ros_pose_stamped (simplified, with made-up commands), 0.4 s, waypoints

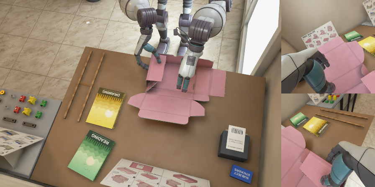R 713 31 872, 34 64 -69, 37 -76 -53, 57, tips 23 18 153, 30 95 154, 6 95 155. L 834 216 990, 4 -9 -100, -100 -6 -3, 61, tips 21 -16 153, 30 -97 154, 6 -98 154. Base. Camera 1433 285 2087, -39 -20 -90, -28 96 -8
right_pose: {position: {x: 0.7127, y: 0.0311, z: 0.8719}, orientation: {x: -0.910, y: -0.120, z: -0.230, w: 0.322}}
right_gripper: {position: 0.0568}
right_thumb: {thumb_x: 0.0229, thumb_y: 0.0177, thumb_z: 0.1534}
right_index: {index_x: 0.0298, index_y: 0.0946, index_z: 0.1542}
right_middle: {middle_x: 0.0059, middle_y: 0.0951, middle_z: 0.1550}
left_pose: {position: {x: 0.8340, y: 0.2162, z: 0.9902}, orientation: {x: 0.727, y: -0.685, z: 0.044, w: 0.020}}
left_gripper: {position: 0.0613}
left_thumb: {thumb_x: 0.0215, thumb_y: -0.0163, thumb_z: 0.1533}
left_index: {index_x: 0.0298, index_y: -0.0975, index_z: 0.1541}
left_middle: {middle_x: 0.0058, middle_y: -0.0984, middle_z: 0.1543}
base: {forward: 0.0000, left: 0.0000, turn_left: 0.000}

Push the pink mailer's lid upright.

right_pose: {position: {x: 0.7125, y: 0.0312, z: 0.8701}, orientation: {x: -0.911, y: -0.120, z: -0.230, w: 0.321}}
right_gripper: {position: 0.0596}
right_thumb: {thumb_x: 0.0209, thumb_y: 0.0182, thumb_z: 0.1534}
right_index: {index_x: 0.0298, index_y: 0.0976, index_z: 0.1552}
right_middle: {middle_x: 0.0059, middle_y: 0.0976, middle_z: 0.1550}
left_pose: {position: {x: 0.9286, y: 0.2156, z: 1.0233}, orientation: {x: 0.725, y: -0.679, z: 0.110, w: -0.021}}
left_gripper: {position: 0.0599}
left_thumb: {thumb_x: 0.0214, thumb_y: -0.0179, thumb_z: 0.1532}
left_index: {index_x: 0.0298, index_y: -0.0976, index_z: 0.1541}
left_middle: {middle_x: 0.0058, middle_y: -0.0986, middle_z: 0.1544}
base: {forward: 0.0001, left: 0.0001, turn_left: 0.000}
